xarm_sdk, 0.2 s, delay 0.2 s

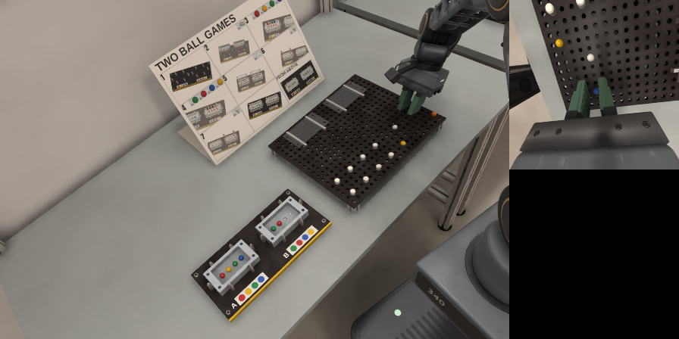R -112 -403 39, 37 6 -93, 17 -99 0, 17. Base. Camera 459 50 751, -19 -59 -78, -83 52 -19
arm.set_servo_cartesian([-112.3, -402.8, 39.1, 180.0, -21.8, 9.5])
arm.set_gripper_position(157)
base.move(0.0, 0.0, 0.0)

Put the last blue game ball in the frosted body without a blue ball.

arm.set_servo_cartesian([-112.9, -403.6, 25.1, 180.0, -21.6, 9.5])
